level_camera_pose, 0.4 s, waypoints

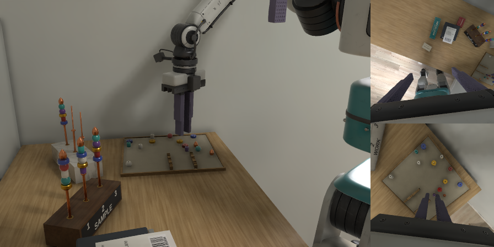R -6 342 962, -2 100 2, 66 0 75, 21. L 162 13 422, 0 100 0, -66 0 75, 128. Base. Camera 416, 0 32 95, 100 0 0
R499586490498600502566500575021 L541503355500600500434500575128 B500500500

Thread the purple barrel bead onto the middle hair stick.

R501593491500600500567500574021 L540503356
